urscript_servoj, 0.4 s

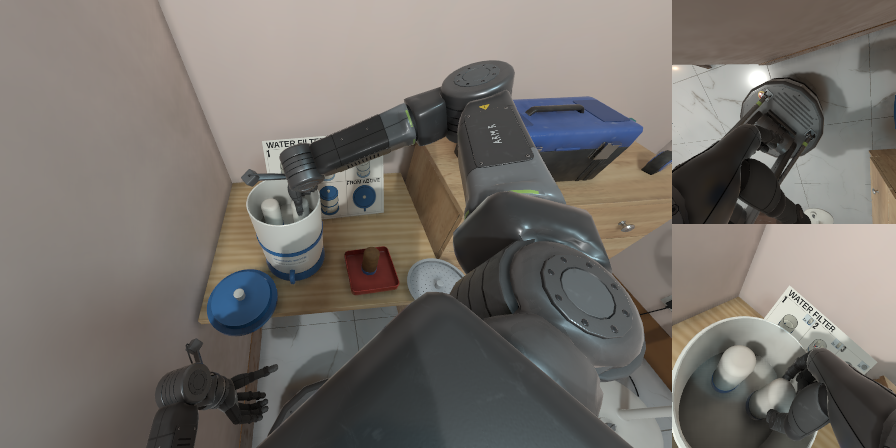R joints 100 53 -118 112 48 -72 102, 486 -280 247, 0 1 -100, 87 -49 0, 26, tips 17 20 124, 15 76 125, 6 45 63, -10 43 56, -22 42 51. L joints 1 12 -31 93 36 -91 114, 242 19 -19, -26 -83 -50, 12 -54 83, 96, tips 15 12 123, 21 -106 124, 4 -106 125, -13 -107 122, -28 -104 102. Torso joints 386. Base. Head -39 50. Camera 52 -50 734, 50 -41 -76, -63 -77 0
servoj([1.7369, 0.9217, -2.0586, 1.9580, 0.8458, -1.2482, 1.7795]) # right
rq_move(187) # right
set_thumb([0.017, 0.020, 0.124]) # right
set_index([0.015, 0.076, 0.125]) # right
set_middle([0.006, 0.045, 0.063]) # right
set_ring([-0.010, 0.043, 0.056]) # right
set_little([-0.022, 0.042, 0.051]) # right
servoj([0.0093, 0.2029, -0.5440, 1.6204, 0.6252, -1.5947, 1.9950]) # left
rq_move(0) # left
set_thumb([0.015, 0.012, 0.123]) # left
set_index([0.021, -0.106, 0.124]) # left
set_middle([0.004, -0.106, 0.125]) # left
set_ring([-0.013, -0.107, 0.122]) # left
set_little([-0.028, -0.104, 0.102]) # left
set_torso([0.386])
set_base([0.000, 0.000, 0.0000])
set_head([-0.6879, 0.8678])

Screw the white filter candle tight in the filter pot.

servoj([1.6487, 0.6693, -1.9352, 1.6786, 1.1743, -1.7366, 2.4307]) # right
rq_move(225) # right
set_thumb([0.017, 0.034, 0.121]) # right
set_index([0.017, 0.057, 0.122]) # right
set_middle([0.007, 0.045, 0.063]) # right
set_little([-0.021, 0.041, 0.052]) # right
servoj([0.0085, 0.2037, -0.5440, 1.6301, 0.6250, -1.6014, 1.9994]) # left
set_torso([0.383])
